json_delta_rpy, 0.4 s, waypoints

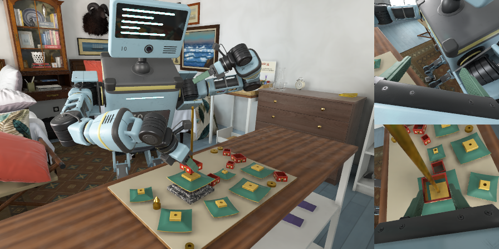R 555 60 116, -24 62 -75, 93 35 0, 54. L 269 212 371, -44 -75 -50, -87 50 1, 110. Base. Camera 1223 -213 477, -89 35 -29, 37 93 2

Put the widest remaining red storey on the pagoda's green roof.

{"right": {"position": {"x": 0.0, "y": 0.0, "z": -17.0}, "rotation": {"roll": 0.0, "pitch": -0.1, "yaw": 0.0}, "grip": 0.44}, "left": {"position": {"x": -0.2, "y": 0.1, "z": 0.1}, "rotation": {"roll": -0.1, "pitch": 0.1, "yaw": 0.0}}, "base": {"forward": -0.1, "left": -0.1, "turn_left": 0.0}}
